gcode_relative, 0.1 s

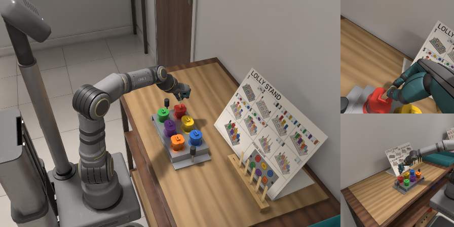R 458 232 151, 5 24 -97, 99 -15 2, 0, tips 13 31 104, 15 42 105, 6 37 55. Base. Camera 49 -765 1046, 25 70 -67, 94 -34 0

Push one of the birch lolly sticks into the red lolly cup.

G91 G1 X-0.7 Y-0.2 Z-3.1
